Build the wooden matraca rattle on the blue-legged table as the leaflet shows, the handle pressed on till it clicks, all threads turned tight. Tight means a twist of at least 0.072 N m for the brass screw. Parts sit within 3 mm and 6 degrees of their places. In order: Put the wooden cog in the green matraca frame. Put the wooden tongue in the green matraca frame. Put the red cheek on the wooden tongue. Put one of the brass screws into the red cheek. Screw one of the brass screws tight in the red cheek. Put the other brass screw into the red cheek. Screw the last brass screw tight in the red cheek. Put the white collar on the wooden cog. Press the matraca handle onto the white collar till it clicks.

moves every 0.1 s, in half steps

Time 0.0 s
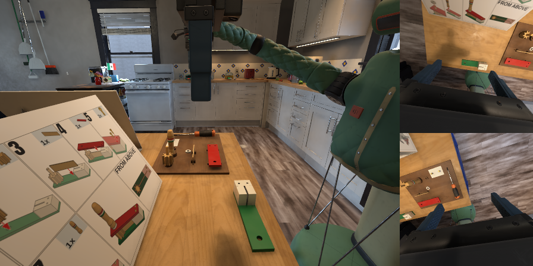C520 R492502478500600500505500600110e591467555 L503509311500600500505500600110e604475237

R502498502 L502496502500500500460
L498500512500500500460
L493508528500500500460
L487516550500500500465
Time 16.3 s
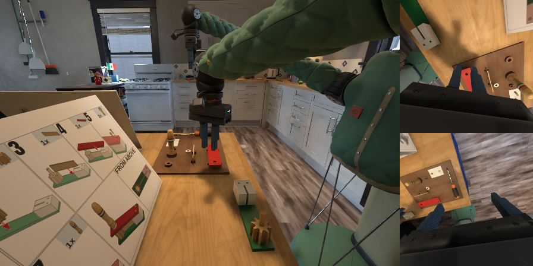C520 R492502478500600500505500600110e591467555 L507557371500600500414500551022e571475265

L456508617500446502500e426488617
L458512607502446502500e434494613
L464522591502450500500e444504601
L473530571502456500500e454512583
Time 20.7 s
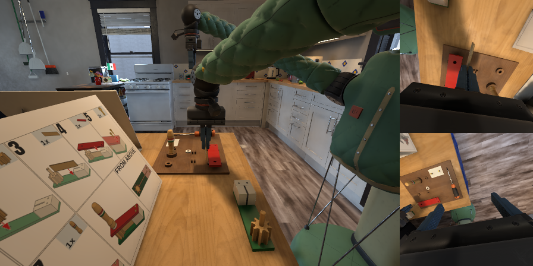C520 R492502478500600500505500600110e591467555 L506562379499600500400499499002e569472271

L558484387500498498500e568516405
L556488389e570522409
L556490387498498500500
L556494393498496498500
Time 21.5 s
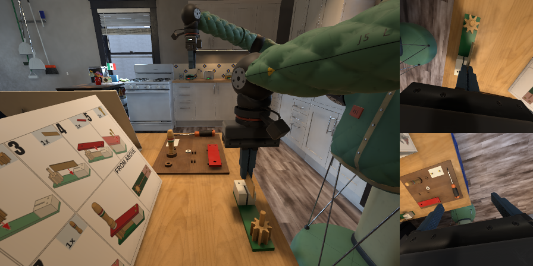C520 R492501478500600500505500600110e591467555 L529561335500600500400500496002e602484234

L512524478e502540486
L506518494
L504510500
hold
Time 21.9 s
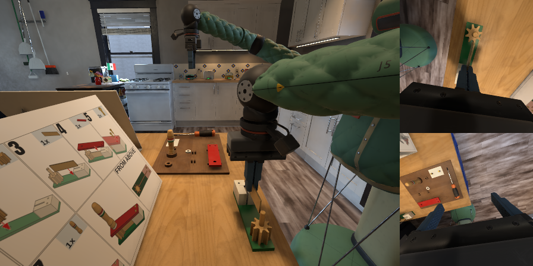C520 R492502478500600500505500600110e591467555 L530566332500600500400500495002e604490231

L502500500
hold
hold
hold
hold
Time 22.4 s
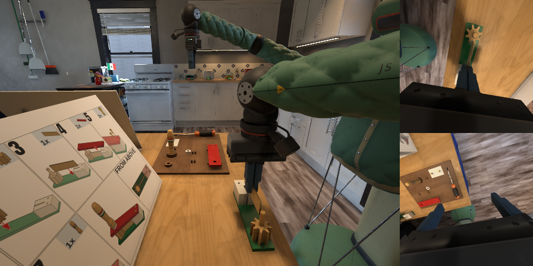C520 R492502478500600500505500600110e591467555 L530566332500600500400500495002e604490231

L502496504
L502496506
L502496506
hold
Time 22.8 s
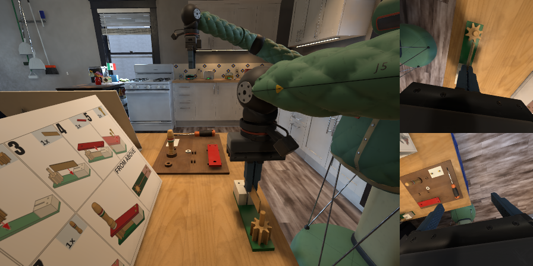C520 R492502478500600500505500600110e591467555 L530566333500600500400500495002e604490232

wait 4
L502500500
L504504498
L504506498
L504506500
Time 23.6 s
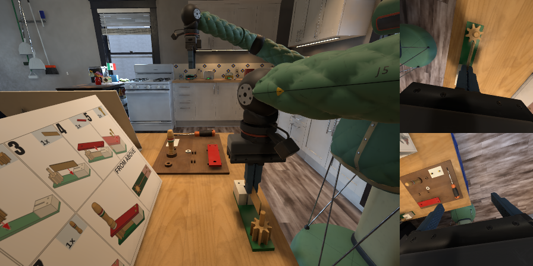C520 R492502478500600500505500600110e591467555 L530567332500600500400500495002e604490231

L502506502
L502504502
L502502502
L502500502
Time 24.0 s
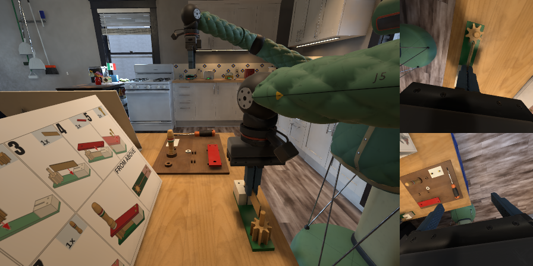C520 R492502478500600500505500600110e591467555 L531569333500600500400500495002e604491231

hold
L500498500
hold
L500498500
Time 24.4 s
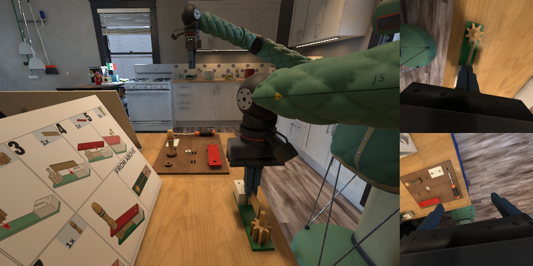C520 R492502478500600500505500600110e591467555 L530569332500600500400500495002e603491231

L500498502
hold
L500498502
hold
L502500500
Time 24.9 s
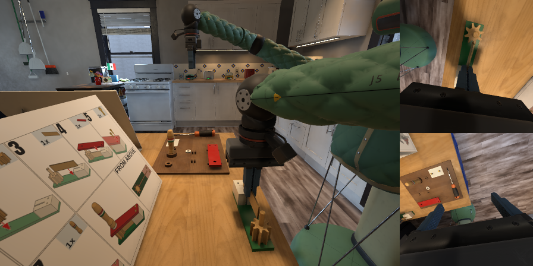C520 R492502478500600500505500600110e591467555 L530569332500600500400500495002e603491232

L502504500
L504508502
L504508502
L504508502
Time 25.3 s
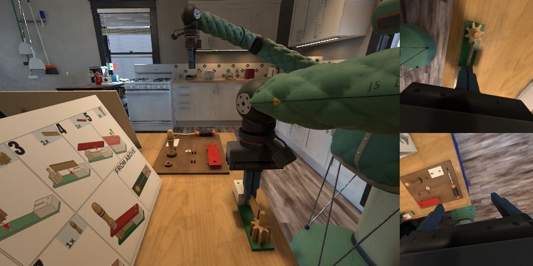C520 R492502478500600500505500600110e591467555 L530571333500600500400500495002e603492231

L502508502
L502508502
L502508500
L504508500
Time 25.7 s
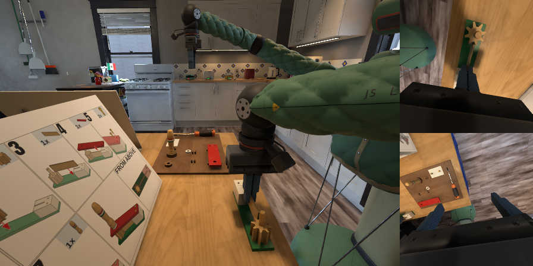C520 R492502478500600500505500600110e591467555 L530573333500600500400500495002e602493231

L504508502
L502508502
L502508502
L502506502
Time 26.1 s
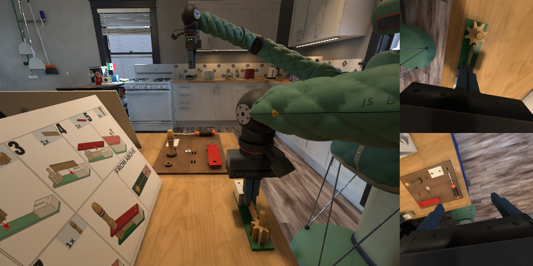C520 R492502478500600500505500600110e591467555 L530576333500600500400500495002e602494231

L502504502
L500502502
L502502500
L502500500
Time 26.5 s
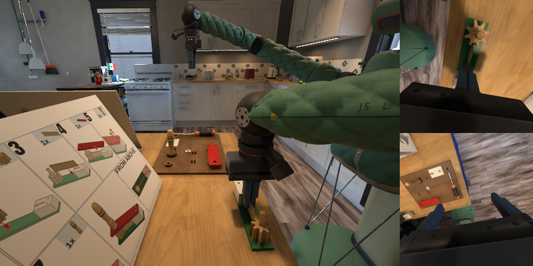C520 R492502478500600500505500600110e591467555 L530577333500600500400500495002e601494232

hold
hold
L502498502500500500516
hold
hold
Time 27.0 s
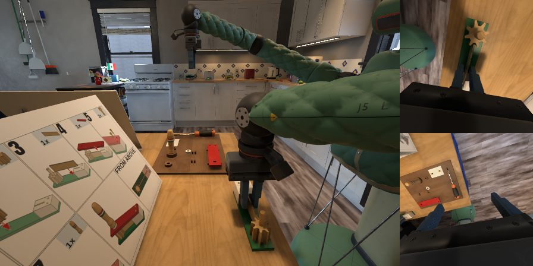C520 R492502478500600500505500600110e591467555 L530578333500600500400500495018e601494232

hold
hold
hold
L502480502e492488508
L502462504500500500540e494480510
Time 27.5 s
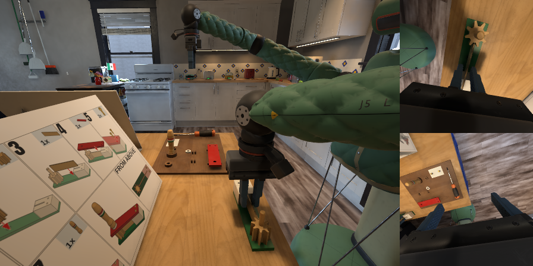C520 R492502478500600500505500600110e591467555 L530577333500600500400500495018e602493232

L498446512500500500540
L496444524500500500540
L489448548500502500530
L485456574e437456559
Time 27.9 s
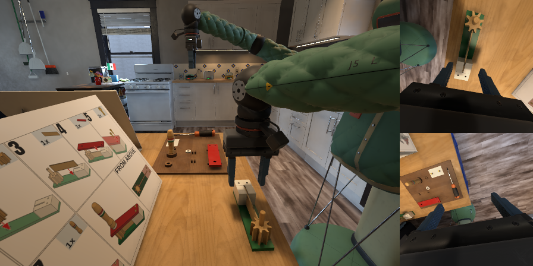C520 R492501478500600500505500600110e591467555 L529566338500600500400500496060e599488235

L480464596500502500500e422452578
L476470610e414456590
L476478616500504500500e410464598
L474482617e412468604
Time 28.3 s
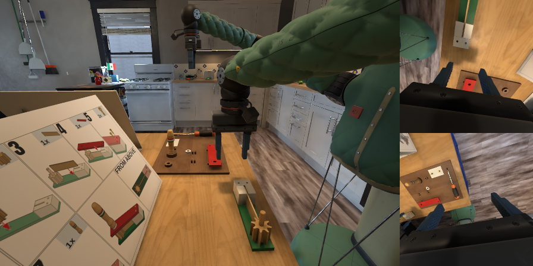C520 R492502478500600500505500600110e591467555 L522560362501600500400501498060e583478251

L474486619500502502500e416474604
L476492616500502502500e420482608
L476498612e428490603
L476504606502502500500e434496601
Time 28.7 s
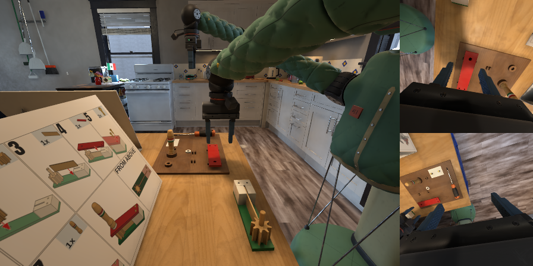C520 R492502478500600500505500600110e591467555 L516559387500600499400500499060e568472272

L482514586502502500500
L487522566
L493528538
L496526516
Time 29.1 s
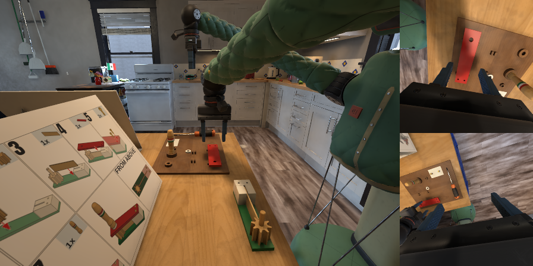C520 R492502478500600500505500600110e591467555 L513564399500600500400500500060e559473285

L500518504
L502510500
L502506498
hold
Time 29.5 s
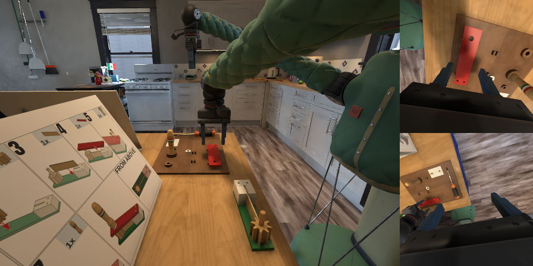C520 R492502478500600500505500600110e591467555 L513567399500600500400500500060e558475286

hold
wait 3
L502498496
L502498494
hold
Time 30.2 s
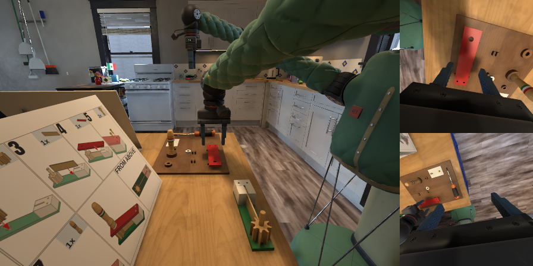C520 R492502478500600500505500600110e591467555 L513567399500600500400500500060e558475286

hold
hold
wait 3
L504512498
L506530498
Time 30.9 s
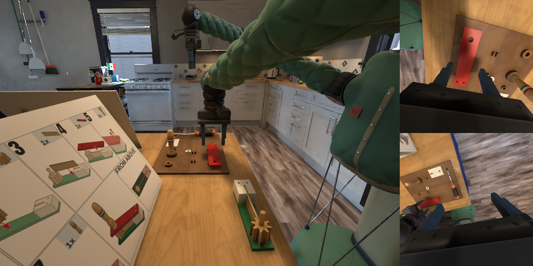C520 R492502478500600500505500600110e591467555 L513567399500600500400500500060e558475286

L506542498e484524510
L504544498e482526514
L504536498e484522512
L502522498e488518510
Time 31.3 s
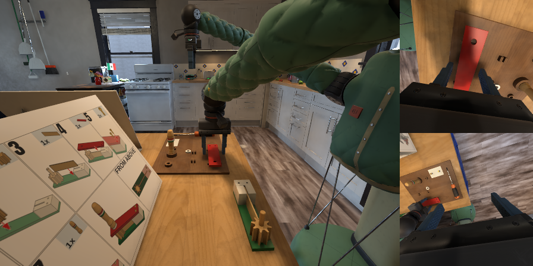C520 R492502478500600500505500600110e591467555 L514576399500600500400500500060e555479287

Le490516508
L502500500
hold
L502498498500500500460
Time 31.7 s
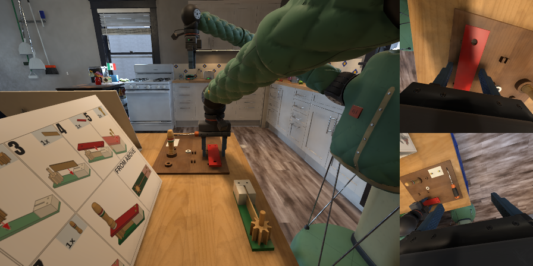C520 R492502478500600500505500600110e591467555 L514578399500600500400500500060e555480287

L502498498500500500460
L502496498500500500460
L502496498500500500460
L502496498500500502490
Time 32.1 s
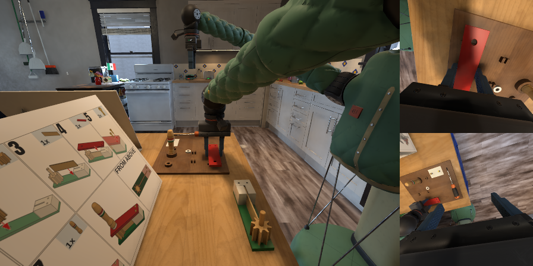C520 R492502478500600500505500600110e591467555 L514578399500600500400500500041e555480287

L502498498500500502490
L502498498500500500490
hold
hold
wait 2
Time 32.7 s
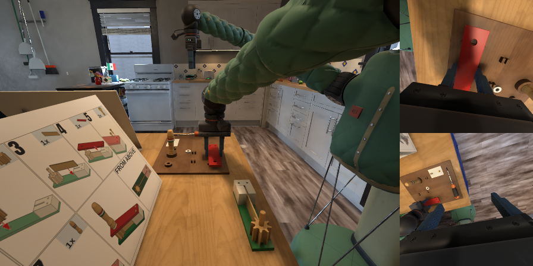C520 R492502478500600500505500600110e591467555 L514579399500600500400500500041e555480287

L504480494
L508464488
L513452470
L521450448500498500500e529488455
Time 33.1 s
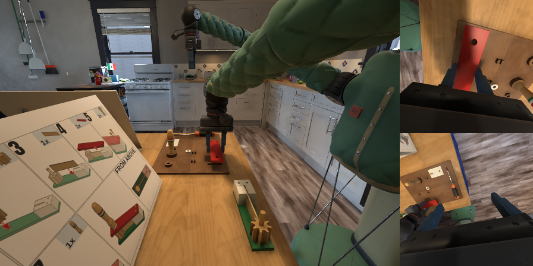C520 R492502478500600500505500600110e591467555 L516572395500600500400500500041e558477284

L529452425e543488435
L536454409500498500500e552496421
L540462399e560504413
L542464393e566508409
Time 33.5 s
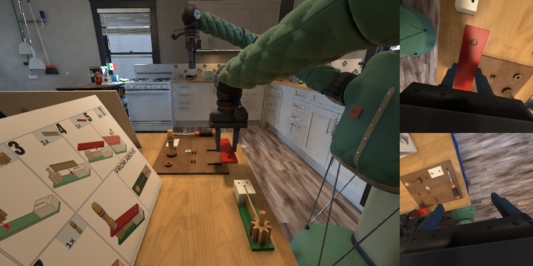C520 R492502478500600500505500600110e591467555 L523563376499600500400499498041e571475267

L542468389500498498500e572514407
L542470391e574520413
L544474389498498500500e580528412
L544476391498498500500e582534416
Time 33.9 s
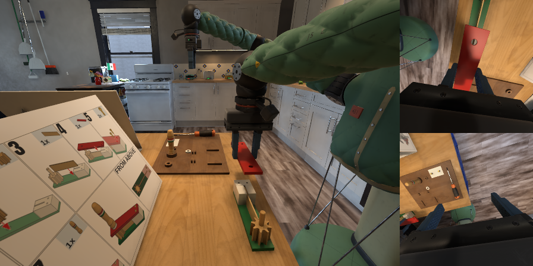C520 R492502478500600500505500600110e591467555 L532558353499600500400499497041e589478246

L542482395e582538420
L540488401500498498500e579542430
L534498417
L527510435498498500500
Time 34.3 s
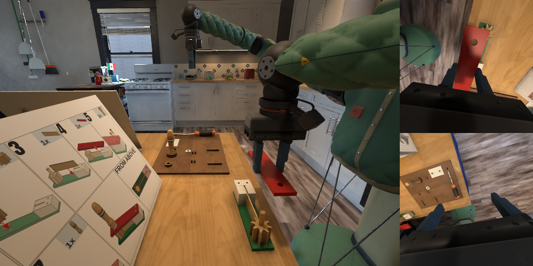C520 R492501478500600500505500600110e591467555 L540556334500600501400500496041e608487230

L517518460
L510520480
L504516492
L502510498
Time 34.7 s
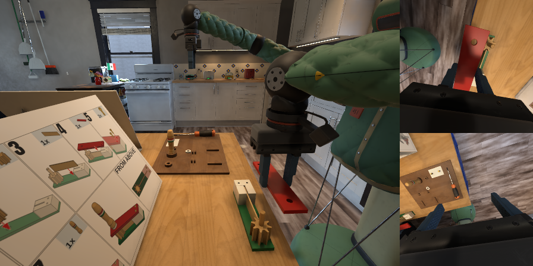C520 R492502478500600500505500600110e590468555 L542561330500600500400500496041e613492226

hold
L502500502
hold
hold
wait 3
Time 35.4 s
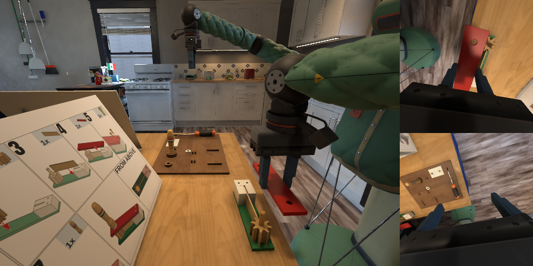C520 R492502478500600500505500600110e590467555 L542562330500600500400500496041e613493226

L502496506
hold
hold
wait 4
L490496502
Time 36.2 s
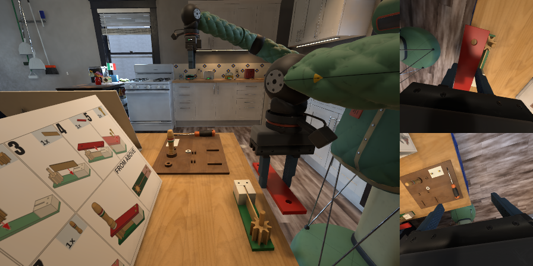C520 R492502478500600500505500600110e590467555 L542561330500600500400500496041e613492226

L476496500
L462498499e472484519
L456500499
L462500501
